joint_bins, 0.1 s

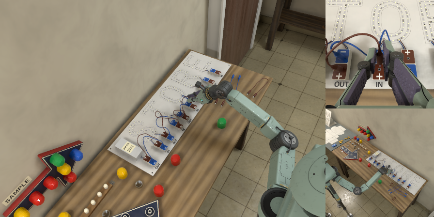R joints 83 81 -69 82 -98 63 -6, 816 -417 884, 73 0 -69, 0 -100 0, 11. Torso joints 568. Base. Camera 296 473 2102, 40 -49 -78, -83 -54 -8

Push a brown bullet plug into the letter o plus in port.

129 127 128 129 128 128 128 20 128 128 128 128
